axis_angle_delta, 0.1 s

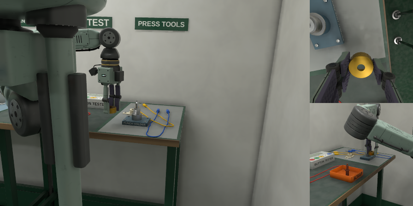R 531 -67 77, 0 0 -100, -98 21 0, 40. Camera -274 -361 301, 96 15 -23, 17 -99 4

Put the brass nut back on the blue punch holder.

position: 1.9 -2.3 4.0; rotation: 0.86 0.35 -0.37 0.1; gripper: 3.0
